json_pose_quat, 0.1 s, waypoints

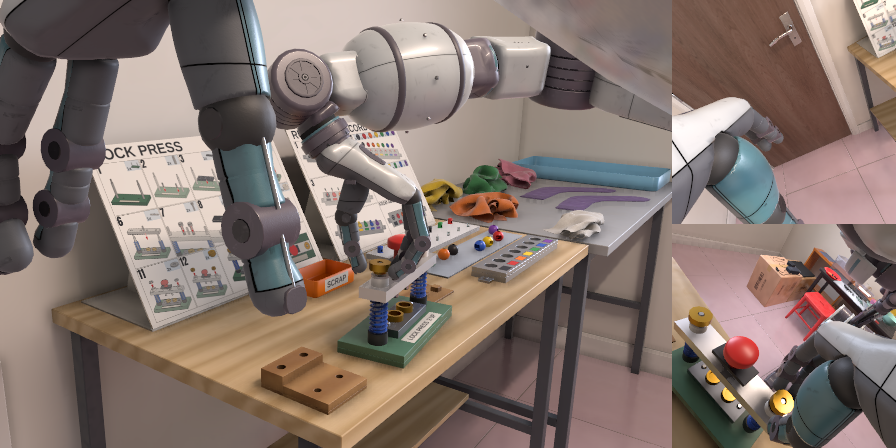R 713 -101 138, 1 1 -100, -95 -32 -1, 29, tips 22 32 153, 34 83 155, 9 82 154. L 599 428 306, 0 0 -100, -100 0 0, 119, tips 22 14 152, 30 -130 154, 6 -130 154. Base. Camera 396 625 387, 45 -86 -24, -88 -47 2
{"right": {"position": [0.713, -0.101, 0.138], "rotation": [0.007, -0.812, 0.583, 0.000], "gripper": 0.029, "thumb": [0.022, 0.032, 0.153], "index": [0.034, 0.083, 0.155], "middle": [0.009, 0.082, 0.154]}, "left": {"position": [0.599, 0.428, 0.306], "rotation": [0.000, 0.708, -0.707, -0.001], "gripper": 0.119, "thumb": [0.022, 0.014, 0.152], "index": [0.030, -0.130, 0.154], "middle": [0.006, -0.130, 0.154]}, "base": [0.000, 0.000, 0.000]}

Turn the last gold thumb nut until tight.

{"right": {"position": [0.713, -0.101, 0.139], "rotation": [-0.003, -0.909, 0.418, -0.007], "gripper": 0.026, "thumb": [0.022, 0.031, 0.154], "index": [0.033, 0.082, 0.155], "middle": [0.009, 0.075, 0.155]}, "left": {"position": [0.598, 0.428, 0.306]}}
